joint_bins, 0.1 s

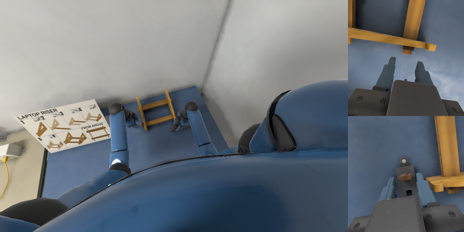R joints 2 -4 103 22 -99 -89, 408 -146 45, 0 37 -93, 100 1 0, 42. L joints -7 11 92 13 -101 -80, 499 117 74, 0 -22 -98, -100 -1 0, 42. Torso joints 724. Base. Camera 91 -20 851, 44 -14 -89, -31 -95 0

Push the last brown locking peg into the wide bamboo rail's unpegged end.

128 128 128 128 128 128 5 128 128 128 128 128 128 113 128 128 128 128
